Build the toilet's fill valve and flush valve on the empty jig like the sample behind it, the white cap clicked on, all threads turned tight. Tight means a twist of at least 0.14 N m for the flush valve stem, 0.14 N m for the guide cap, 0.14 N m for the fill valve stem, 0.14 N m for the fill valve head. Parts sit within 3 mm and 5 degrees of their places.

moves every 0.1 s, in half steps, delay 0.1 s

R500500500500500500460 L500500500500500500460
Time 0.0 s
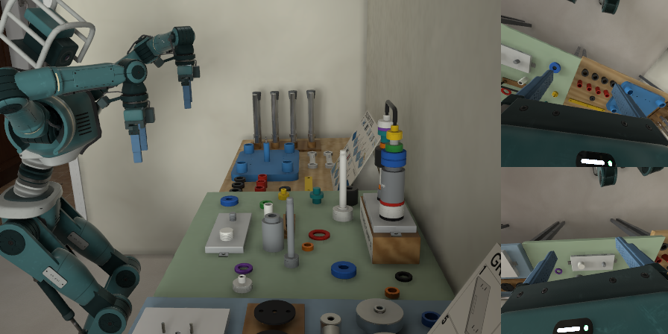C517 R424587574500600500491501600110e366534528 L446571667500600500492500600110e405529730

R500498498500506500460 L500500502500494502460
R498498496500516498460 L502502506500482504460
R497494492498530496460 L503504514497464508460
R497492490498546494463 L502506522495444514460
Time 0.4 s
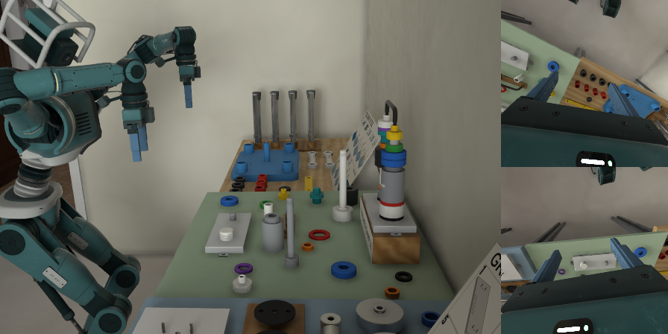C517 R424587574501600499499501600087e365534528 L446571668498600500483500599088e405529730

R499490486501560492500 L504506526493428516460
R501490482505568488500 L506508527491422515460e492502529
R503492480509574485500 L508508527489418513467e487502537
R506492478513576481500 L510508527489418511500e483502541
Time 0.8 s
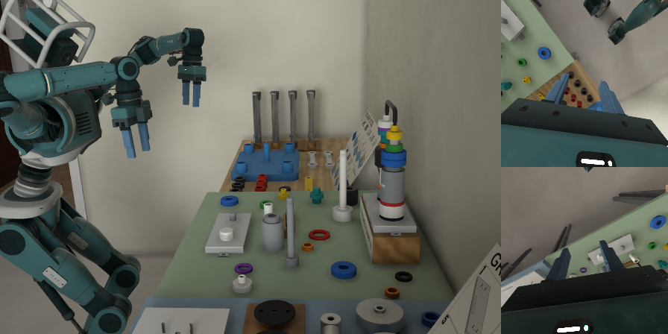C517 R424584570508600499543497590054e361536526 L447573673490599490436501577052e404531734

R509494481518572479500 L510508527487420509500
R513494483524566478500e474566478 L512506525487424507500
R519494487530560478500e457532489 L514506525488426505500
R525492490538556475500e434502499 L516508527486426503500
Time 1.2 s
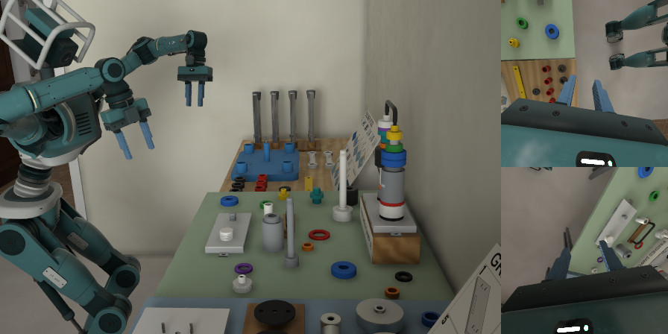C517 R427583567525597507579475556054e355548521 L450574679493597476404500528032e400531744

R531488494546554473500e423492504 L518508531484422501500
R538486505556546474500 L520508534482420499500
R547486516566540481500 L521510536482420497500
R556486532571530493500 L523510536482424495500e455494543
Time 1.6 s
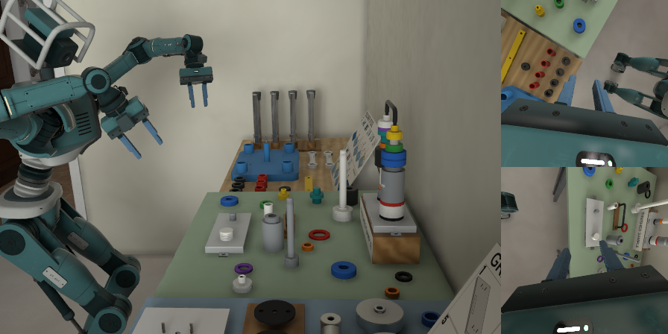C517 R433581567545586524586451516054e341548522 L453576685508594466402501478032e393532754

R560490551570524507500 L522508532484434493500e457490533
R557500566558518524500 L516506523488454493500
R552506576547514538500 L509504515492472495500
R545512574533516547500e646622505 L505502508496484498500
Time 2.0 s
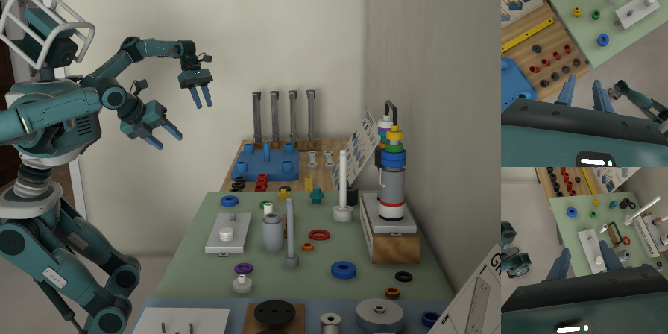C517 R446579579546569555589462473054e350556519 L457578692530588464424500435032e385531762

R537514567518522552500e648612531
R535510565504530552500e643568549
R536510559492542550500e628532558
R537504547485552543500
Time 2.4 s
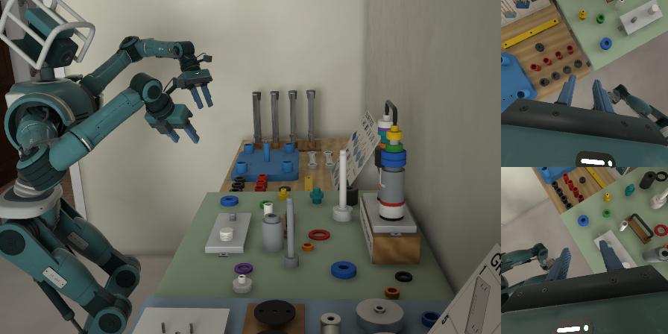C517 R454581593530577556588499453054e381578525 L458578692533588465427500431032e384530763

R538498533481564535500
R539492521480570523500
R535488511483566511500
R528486502488556501500
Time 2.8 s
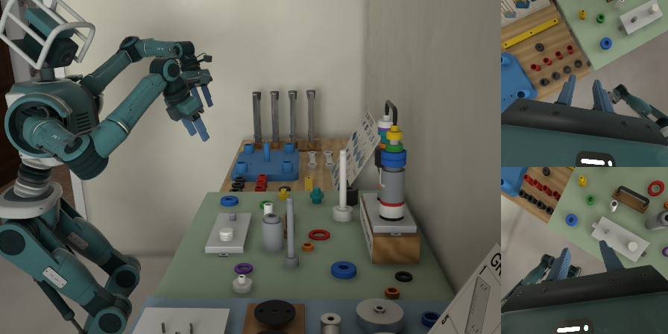C517 R462580599533590530557507418054e401576537 L458578692533588465427500431032e384530763

R518488499492538497500
R510492499496522498500
R506496500
R502498500500502498500
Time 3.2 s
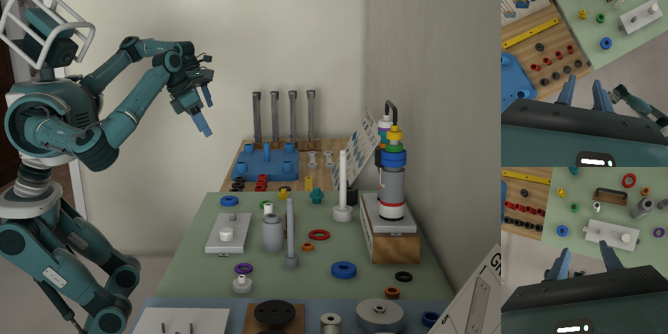C517 R466578599539590517535502406054e407573542 L458578692533588465427499431032e384530763

R500500500
R500500498500500500500
R500500500
hold
